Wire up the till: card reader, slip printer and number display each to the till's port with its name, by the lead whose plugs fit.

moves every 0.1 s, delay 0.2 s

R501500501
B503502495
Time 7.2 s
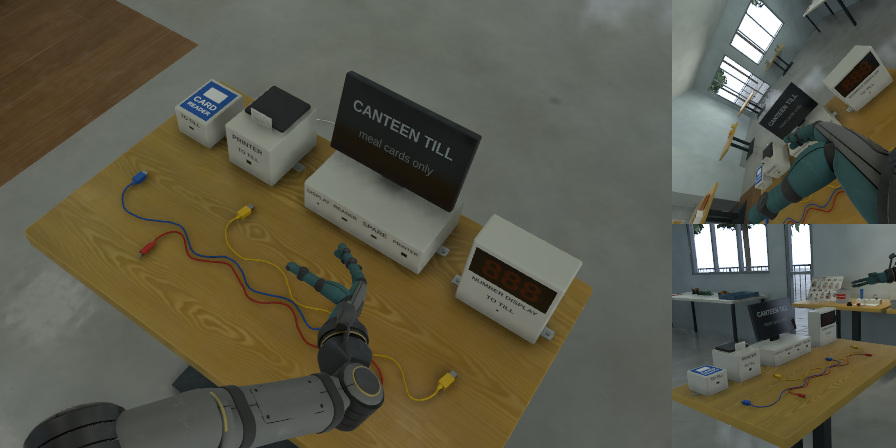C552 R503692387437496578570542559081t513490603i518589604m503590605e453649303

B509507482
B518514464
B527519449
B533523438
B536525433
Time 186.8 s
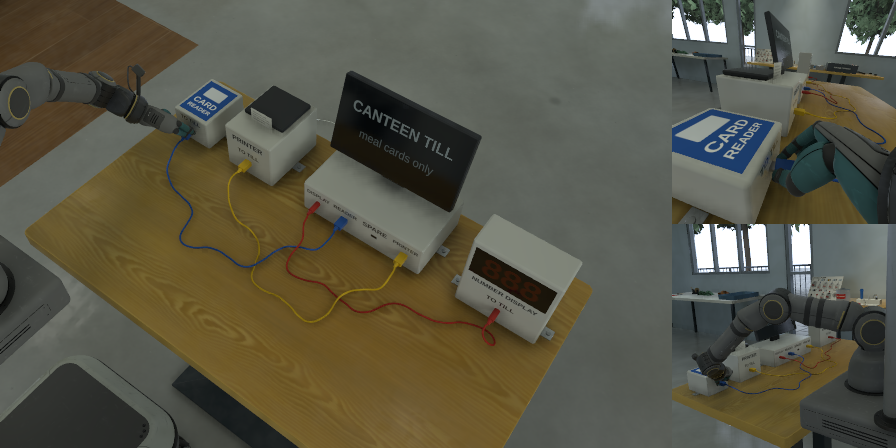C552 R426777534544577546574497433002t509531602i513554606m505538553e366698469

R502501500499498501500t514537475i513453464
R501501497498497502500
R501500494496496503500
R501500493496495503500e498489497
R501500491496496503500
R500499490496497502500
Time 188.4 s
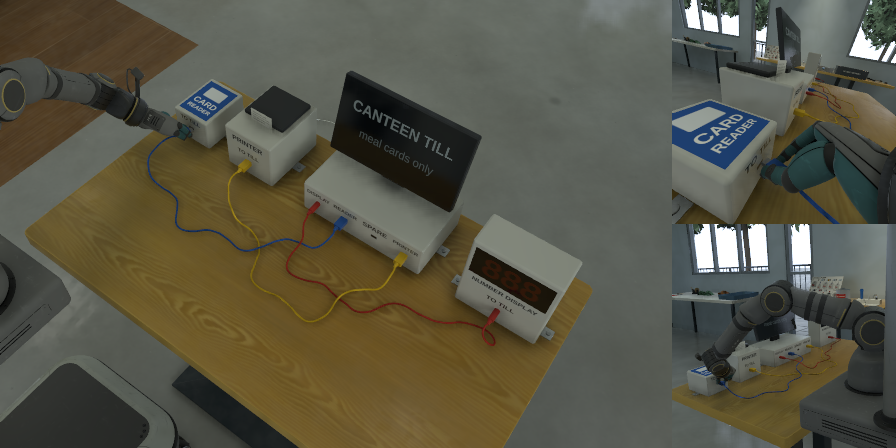C552 R426777531537582544580496440007t518525605i513549605m505539551e366692467

Rt504512497i501489496
Rt509512498i498491497m500499500
Ri500492497
Rt505512497
hold
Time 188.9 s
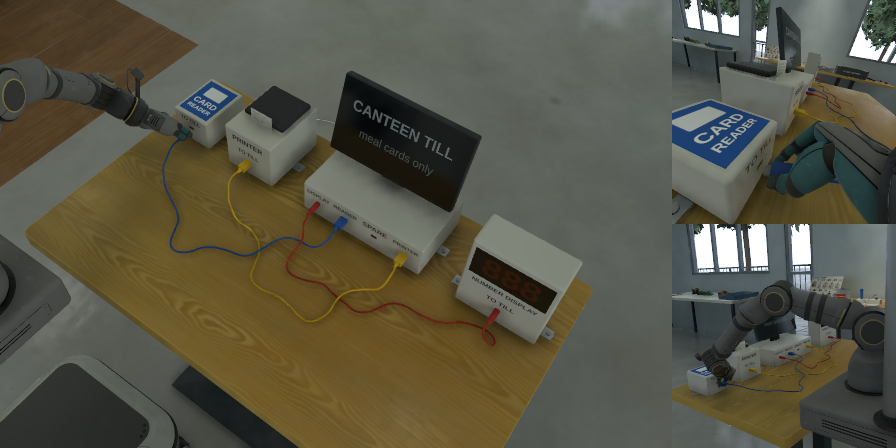C552 R426777531537582544580496440008t511523605i513549606m505538552e366692467

Rt500510497i501491497m500500501
R500499499498500502500
R500498498495499505500
R500497497493499506500m500500501
R499498496493498507500
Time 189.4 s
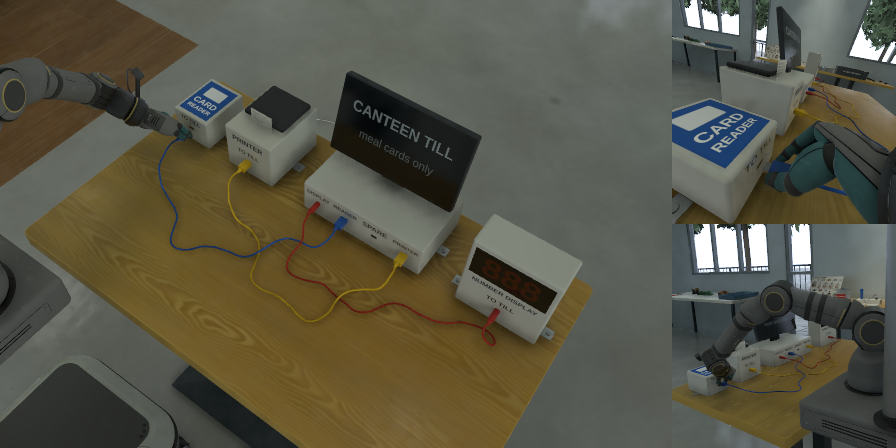C552 R425777531536583543580496440007t513524605i513550606m505538553e366692467

R499499497
R500499498498499503500
hold
hold
R495498493
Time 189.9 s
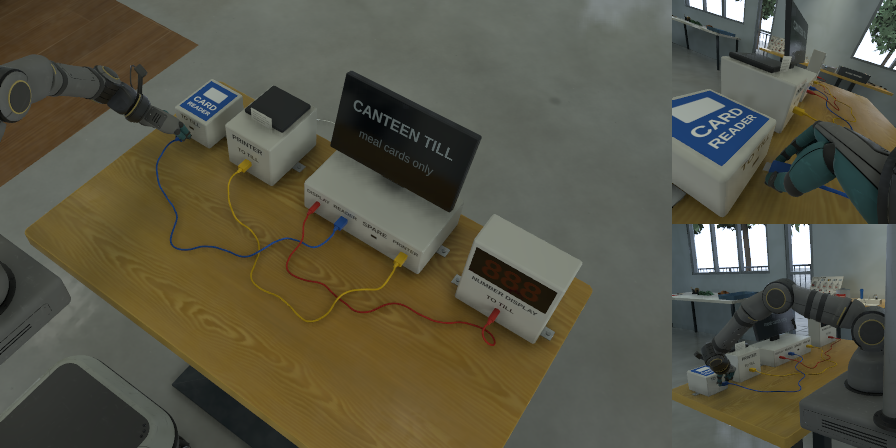C552 R425777530529588537581498442007t513524605i513550606m505538553e369691466

R488497485
R476498473502500499500
R465501465504500498500
R456504460506500497500
R452508459506499497500t501511497i502490497
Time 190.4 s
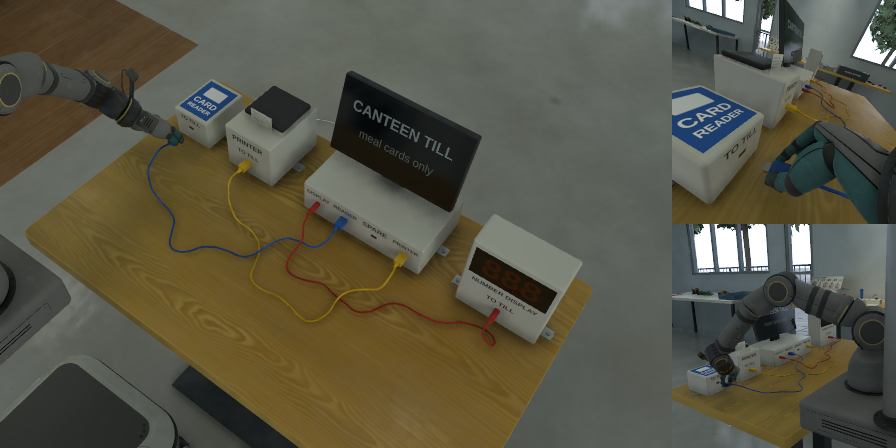C552 R420777524529588538581498442007t513524605i513550606m505538553e367686464

R455511463506499497500t501513497i502489496
R462515470505500497500t501514496i502487495e469495498
R475517480504500498500t501515496i502486495m500500499
R486519488t501514496i502487496
R495515495t500509498i501492498
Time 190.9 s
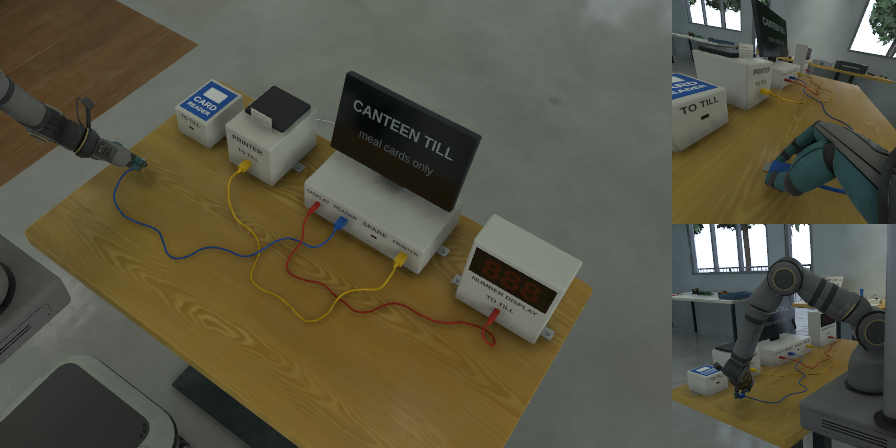C552 R401781509533582546582500443007t513524605i513550606m505538553e354677461

R499510498t501509498
R500505500m500500501
hold
hold
hold
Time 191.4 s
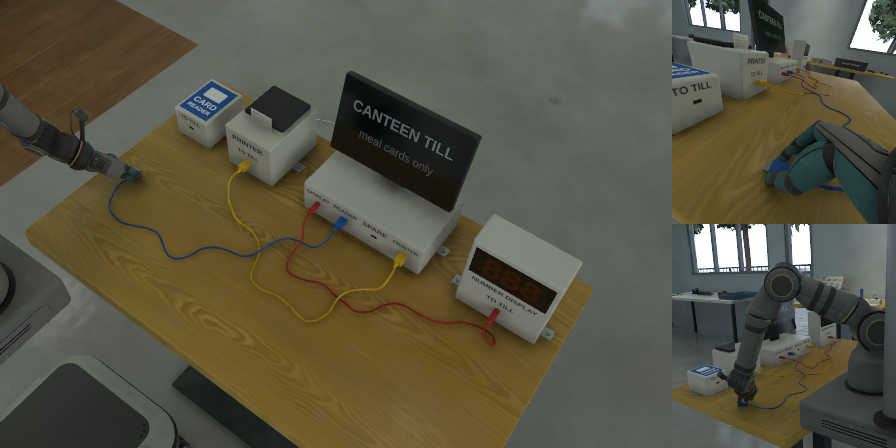C552 R399786507533582547582500443007t513525605i513551606m506538553e350680463

Rt500504499i501495499
Rt499500500i500499500
Rt500499500i500501500
Rt500498500i500502500
Rt500498500
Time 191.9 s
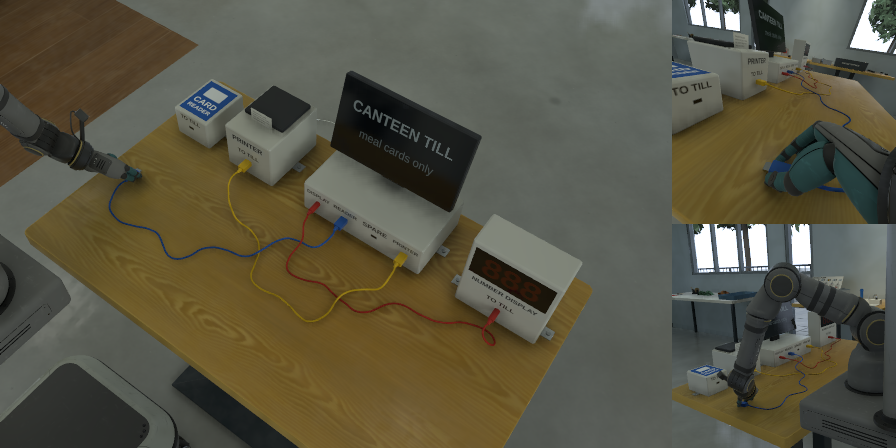C552 R399786507533582547582500443009t513523605i513551606m506538553e350680463

Rt500497500i499503500
Rt500493499i500509499m500500502
Rt500493499i500510499m500498504
Rt500496499m500498504
Ri500503500m500500505
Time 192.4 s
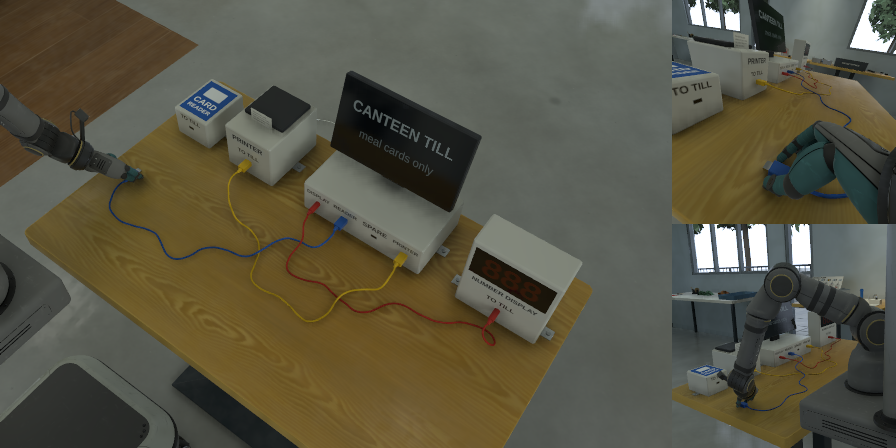C552 R399786507533582547582500443017t513518605i513557606m506538555e350680463

Rm500501505
hold
hold
hold
R499493496t500496501i500504500
R496486492
